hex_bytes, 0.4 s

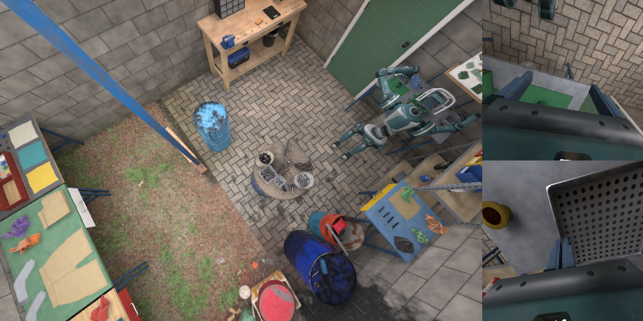R 2521 1717 869, 0 100 1, 81 0 58, 3. L 1850 1589 1325, 0 100 1, -65 0 76, 110. Base. Camera 1793, 2 97 24, 100 -2 0

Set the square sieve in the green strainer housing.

82E7CD5BA800800800FFF800800800800800800000800800800
